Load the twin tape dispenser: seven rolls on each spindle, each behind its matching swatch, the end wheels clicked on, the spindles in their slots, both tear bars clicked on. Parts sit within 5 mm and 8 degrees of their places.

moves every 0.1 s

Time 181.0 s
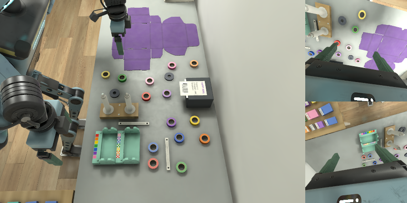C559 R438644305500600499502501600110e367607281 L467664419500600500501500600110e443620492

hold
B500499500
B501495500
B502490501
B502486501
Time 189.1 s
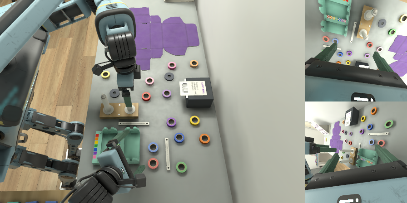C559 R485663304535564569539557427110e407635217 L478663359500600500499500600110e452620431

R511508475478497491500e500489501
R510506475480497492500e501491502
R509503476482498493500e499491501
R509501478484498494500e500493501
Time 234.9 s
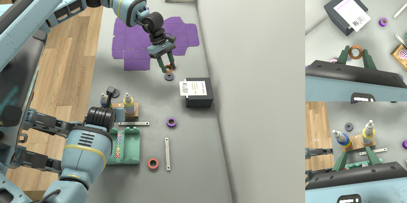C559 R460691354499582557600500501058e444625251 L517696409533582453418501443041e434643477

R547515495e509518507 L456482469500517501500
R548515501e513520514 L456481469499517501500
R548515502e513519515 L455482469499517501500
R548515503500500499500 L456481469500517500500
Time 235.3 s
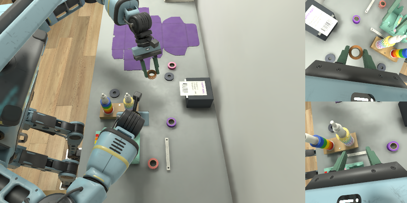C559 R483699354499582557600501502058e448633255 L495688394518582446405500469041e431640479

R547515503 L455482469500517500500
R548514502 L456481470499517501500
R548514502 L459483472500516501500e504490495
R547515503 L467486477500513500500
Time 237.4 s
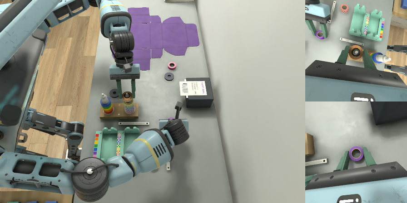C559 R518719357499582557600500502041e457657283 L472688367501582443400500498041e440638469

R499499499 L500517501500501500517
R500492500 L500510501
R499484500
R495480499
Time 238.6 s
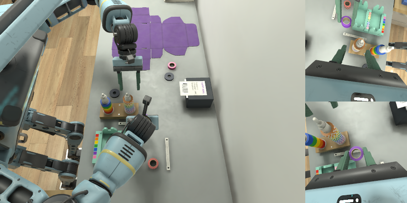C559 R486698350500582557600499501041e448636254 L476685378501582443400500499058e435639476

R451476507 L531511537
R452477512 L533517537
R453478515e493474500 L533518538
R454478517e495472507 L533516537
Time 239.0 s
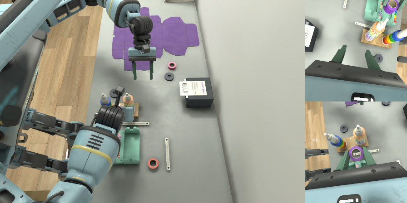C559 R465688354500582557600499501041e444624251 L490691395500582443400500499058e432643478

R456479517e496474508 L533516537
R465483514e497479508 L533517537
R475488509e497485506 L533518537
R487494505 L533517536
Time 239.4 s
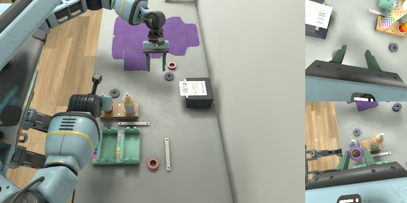C559 R449680360500582557600499501041e442614254 L504699411501582442400500499058e434648476

L533516536
L532515534
L530515532
L524512527
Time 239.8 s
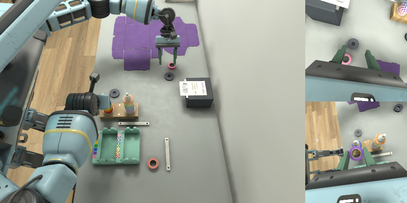C559 R448680360499582557600500501041e442614255 L518706427501582442400500499058e441652468

L518509520
L511505511
L504502504
hold
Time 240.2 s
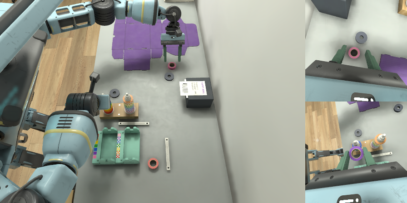C559 R449680360499582557600500501041e442614255 L523708432501582442400500499058e446654460

hold
hold
R500500511 L501510500
R500501522 L501520500
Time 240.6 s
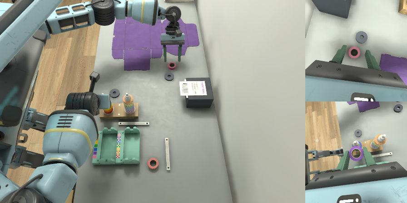C559 R448680362500582557600500501041e443614256 L523710433501582443400500499058e446655460

R501506525 L501524501
R501510521 L501520501500500500479
R500515512 L500512499
R500518503e505503508
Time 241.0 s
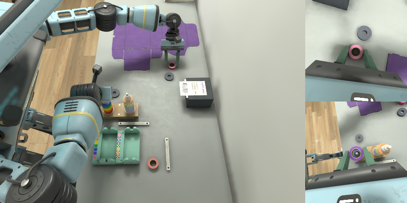C559 R449683370499582557600500502041e447614266 L523718433501582443400500499044e447659456

R500519500e504504505 L500500500
R500519500e504505504
R500518500 L500501500500499500495
R500516500500500500517 L500499500
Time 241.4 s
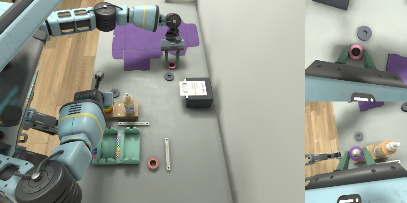C559 R448692371499582557600500501041e449616268 L523718433501582443400500498041e447659456

R500509500 L500492500500500500500
R500503499 L500484500
L496481497
L491483494
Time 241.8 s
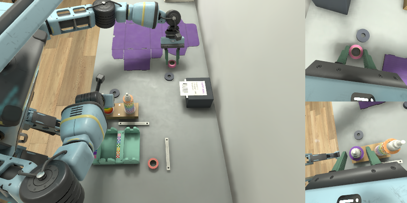C559 R448695370499582557600500501058e450618269 L523713432501582443400500498041e445656460

R500499501 L483486489
R500497500 L476487484e481488532
R500491495 L469486478
R500484489 L464484474
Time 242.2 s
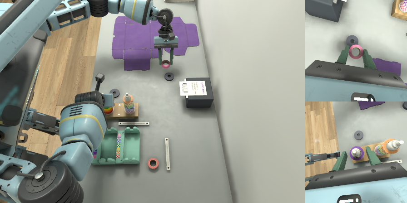C559 R448694370499582557600500501058e449617267 L515707427501582443400500498041e437651473

R507481480 L461483472
R517481470 L459482471
R528489465 L459483470
R536500466e489517470 L459482470
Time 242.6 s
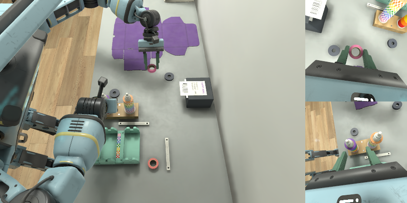C559 R454686360500582557600500501058e444619253 L498700414502582443400501498041e427647483

R540507468 L459482471
R541508468 L460482471
R541508467 L460483471e493488505
R541508467 L459482471
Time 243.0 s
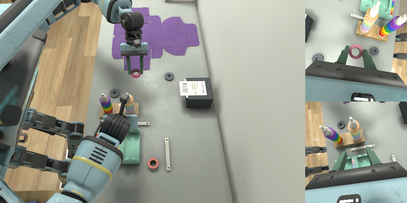C559 R471688346499582557600500502058e441628245 L480692401501582443400500498041e423643487

R541508468 L459482471
R541510468 L460483471
R538513466 L461482471
R531519464 L461482472e506487495
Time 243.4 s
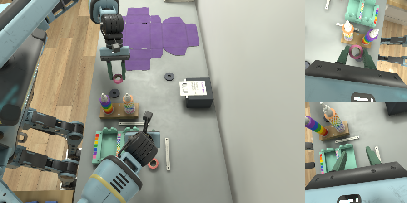C559 R492693330498582557600501502058e441636243 L460683386501582443400500498041e422639486

R520526463 L466485476e506487494
R509533464e492515489 L474489482e506490494
R503532470 L485493490e504494495
R501523479 L495497496
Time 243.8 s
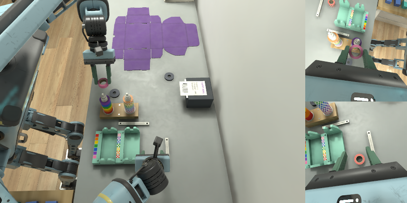C559 R497706315499582558600500502058e438643239 L448678378501582443400500498041e425634484

R500515487
hold
hold
hold
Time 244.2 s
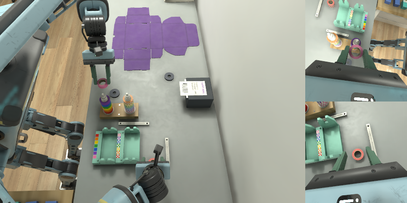C559 R498710312499582557600500502058e437645238 L448678378501582443400500498041e425634484

hold
R500510500 L500500488
R500520500 L500501477
R500524499 L500506475
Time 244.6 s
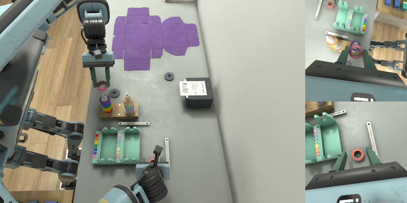C559 R497714312499582557600501502058e438647238 L448678373501582443400500498041e429633480

R499521499500500499479 L500511480
R499512500 L500516490
L500518497e504507498
R500501501 L500519500e501506500
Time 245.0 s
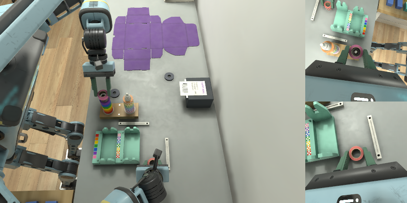C559 R497719312499582557600500502041e438650238 L448684368501582443400500498041e434635475

L500517500500500500517e501506500
R500501500500500500494 L500510500
hold
hold
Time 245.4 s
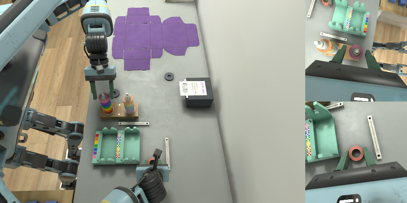C559 R497719312499582557600500502041e438650239 L448689368501582443400500498058e435637475

R500499500
R500492500
R500484501
R499480505 L500498500
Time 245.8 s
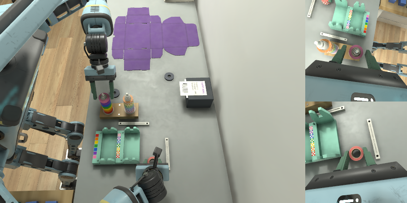C559 R497715312499582557600499502041e437648238 L448689368501582443400500498058e435637475

R499480511 L500496501
R498480523e506486507 L500488508
R496478535500500501500 L502481515
R495476543 L513484524502500500500
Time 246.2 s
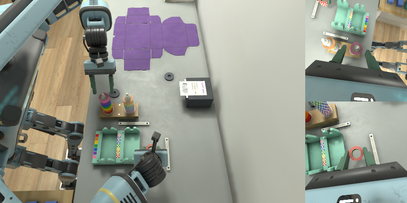C559 R496706324499582557600500502041e440643241 L449683372501582443400500498058e431635478

R493474546 L526492530504500500500
R489472545 L536504530505500500500
R483472543e510478517 L542515527506500500506
R477473540e506475516 L545520526506500500500e505505495
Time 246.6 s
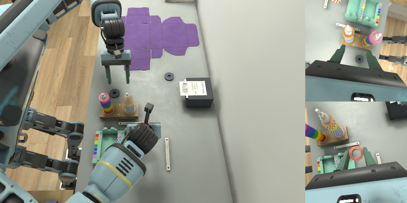C559 R489694343499582557600500501041e445635249 L466686385501586450400500498064e428637482

R472473537 L545520526507500500500e508504493
R469473535 L545519526507500500500e510506491
R468475532 L545520526507500500500e512505488
R474480525 L545520526507500499500e512506488
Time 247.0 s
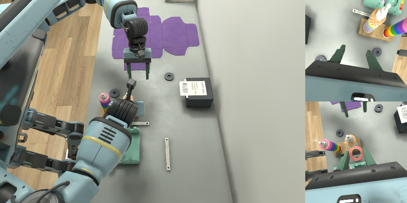C559 R477684356500582557600500501041e446623256 L483694396500590457400499499064e432639478

R483486517 L545520526507499499500e514505485
R491494508 L545521526507499500500e514506483
L546518526506500499500
L545520525507500499500
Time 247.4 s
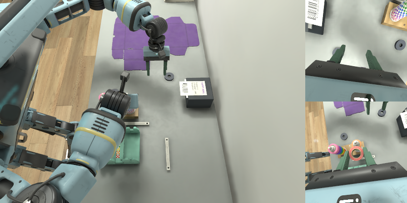C559 R472680361499582557600500501041e446619258 L505704409500594467400499499064e439642470

L542519524507500500500
L534514519505500500500
L524510514504500499500
L513505507
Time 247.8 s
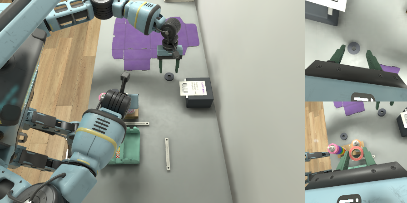C559 R473680361499582557600500501041e446620258 L518709417500596473400499499064e446646460

hold
hold
hold
R500500512 L501510500
R500501524 L502519499
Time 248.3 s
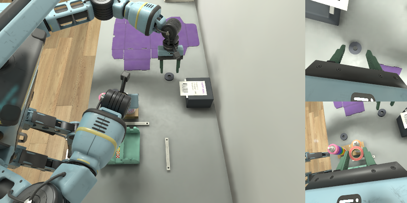C559 R472680362499582557600500501041e447619260 L519711417500597474400500499064e447647459

R500506525 L501522499
R501511519 L501518500
R500515510 L500511500
R500518503 L500505499500500500470
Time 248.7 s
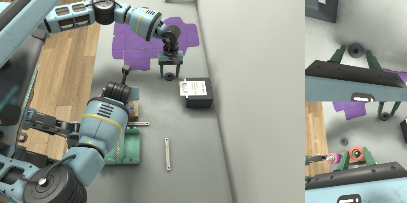C559 R472683371499582557600500501041e451621268 L519718417500597474400500499064e447651457

R500519500 L500502500
R500517500500500500517
R500510500
hold
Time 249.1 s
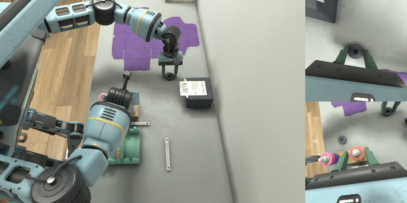C559 R472691371499582557600500502057e452624269 L519719417500597474400500499047e447651457

hold
L500499500
R500499500 L500492500
R500496499 L500485499
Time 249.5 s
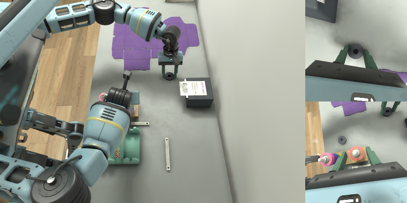C559 R472691371499582557600500501058e452624269 L519718417500597474400500499047e447650457

R500488493 L498482497
R498482485 L493482495
R490484474 L486482490
R482491466 L479483484e494485513
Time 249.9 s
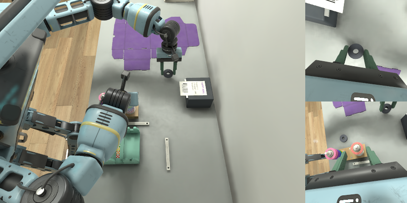C559 R472685366499582557600500501058e448621261 L517711415500597474400500499047e446646460

R477507465e481499466 L473481478
R475522471e485503473 L468478474
R482525482e492506484 L466475473
R491523491 L466476473
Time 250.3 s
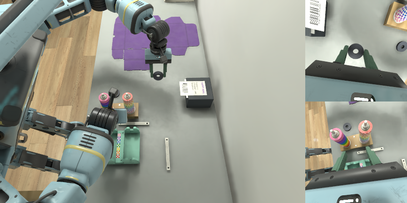C559 R462691352500582557600500501058e442622250 L503701403501597474400500499047e442639466

R497514497 L466476473
L466476473
R500500500 L465476473
L466476473
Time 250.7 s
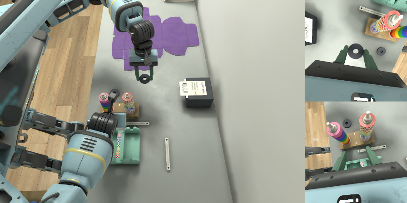C559 R461695351499582557600500501058e442624249 L490691393501597474400500499047e440633467

L467477473e500484495
L468478475e500483494
L475483481e500485494
L483488486e500490496
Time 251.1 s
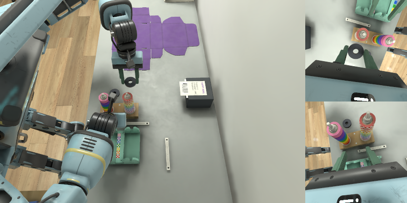C559 R461695351499582557600500502058e442624249 L474681381500597475400500499047e440626465

L491494493e501497497
hold
hold
L501500500
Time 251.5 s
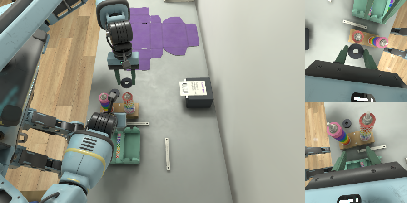C559 R461695351499582557600500501058e442624249 L472679379500597474400500499047e441625464

L501500498
L500500488
L500501479
L501503476
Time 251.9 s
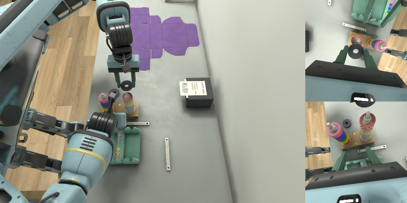C559 R461695351499582557600500501058e442624249 L472679374500597474400499499047e443624460

L501505479
L500508487
L500511495
L500512499
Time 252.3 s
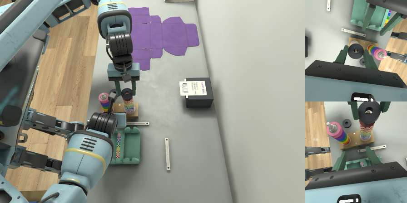C559 R461695351499582557600500501058e442624249 L473682368500597474400500499047e446626455

L500512500
L500511500e500500500
L500514500e501502499
L501512499
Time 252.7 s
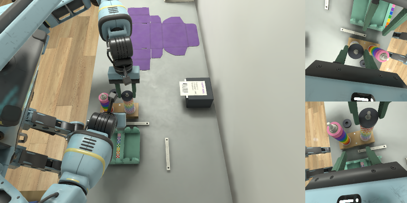C559 R461695351499582557600500501058e442624249 L472686368500597474400500499047e446627455

L501515499
hold
L501515500501499500500
L501510501
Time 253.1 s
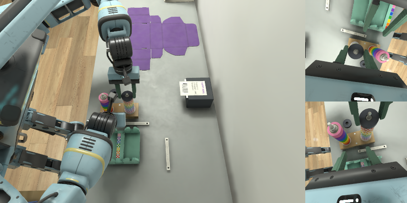C559 R460694351499582557600500501058e442624249 L472686368501596473400501498047e446627455

L500505501501500501500
L500500501
L500495501
L500494501
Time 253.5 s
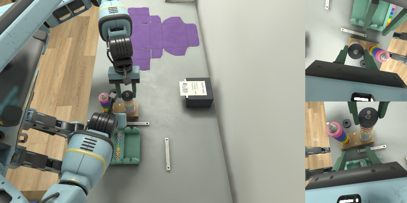C559 R461695351499582557600500501058e442624249 L473686368500597474400500498047e446627455

hold
hold
hold
L500503500
L500505500500500500517
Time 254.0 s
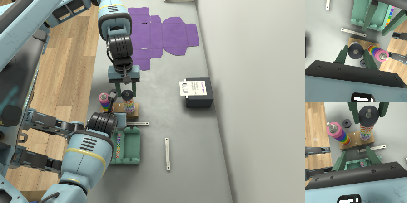C559 R461695351499582557600500501058e442624249 L473685368500597474400500498047e446626455

L500504500
hold
hold
hold
L500499500
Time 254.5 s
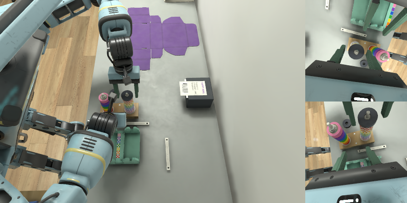C559 R461695351499582557600500501058e442624249 L473686368500597474400500498064e446627455

R500499501500499500506 L500496501
R499490506499496499500 L500488503
R497479512498493499500 L501481508
R495468520496489498500 L505483521496500500500
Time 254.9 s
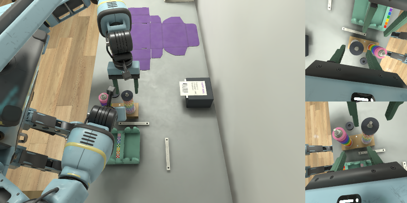C559 R460688354496583555600499509064e443622251 L473680371501596473400500499064e445625457

R494463527495485497500 L510490534493500500500
R493467535495483497500e513484537 L513499542491500500500e478513540
R492477539495483497500e514487544 L515506543490500500500e477517540
R491488542495483497500e515493549 L515514542489500500500e475523536
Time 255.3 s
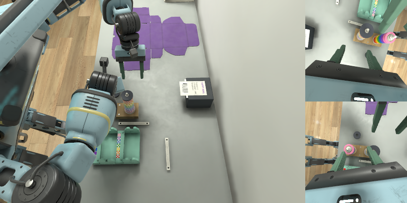C559 R457676370487588546594496534064e448616267 L479681389501592460400500498064e436631473

R491496545495483498500e515500552 L514520540489500501500e476525531
R492502546495483498500e512502556 L513523538489500500500e477524525
R493507544495483497500 L512524535490500500500
R493516537495483496500 L509520527492500500500
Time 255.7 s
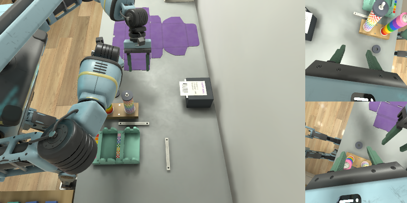C559 R453677389480592534581496558064e453616292 L484691405501584445400500498064e425641484

R494526528496483496500 L507513518495500500500
R497537516496483497500 L504506509498500500500
R499546506495483497500 L501502502
R500551501495484497500e503526522
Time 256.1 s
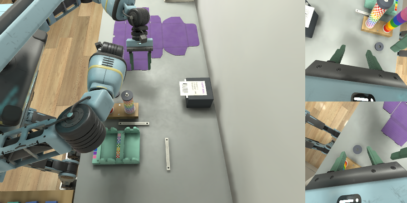C559 R451695395477595521563498578064e455626307 L485693408501582443400500499064e423644486

R500551499495485497500e502524519
R500541498496487497500e500519515
R500528498498491498500
R500514499499496499500
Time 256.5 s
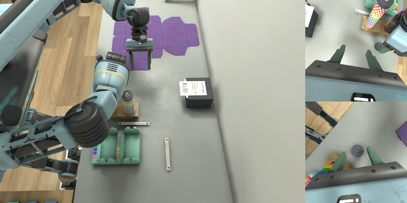C559 R451710395477596513549500587064e455635314 L485693408501582443400500498064e423644486

R500504500
hold
hold
R501509499
R502519499
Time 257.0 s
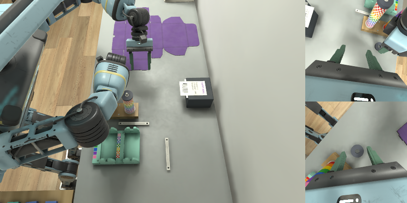C559 R452712395477597513549500587064e455637314 L485693408501582443400500498064e423644486

R502522499
R502518499
R501511499
R500506499
